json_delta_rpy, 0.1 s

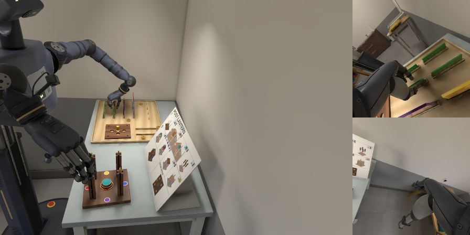R 400 -420 417, 0 0 -100, 97 -26 0, 96, tips 15 -12 123, 21 106 124, 4 106 125, -13 107 122, -28 104 102. L 266 540 56, 0 1 -100, 98 20 0, 9, tips 15 -30 124, 16 -64 125, 6 -43 74, -10 -40 66, -22 -39 59. Base. Camera 614 -836 817, 5 87 -50, 99 1 11

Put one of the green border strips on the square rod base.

{"left": {"position": {"x": 0.0, "y": 0.1, "z": -4.8}, "grip": 0.05, "thumb": {"thumb_x": 0.0, "thumb_y": -2.1, "thumb_z": -0.5}, "index": {"index_x": 0.1, "index_y": 2.1, "index_z": -0.5}}}
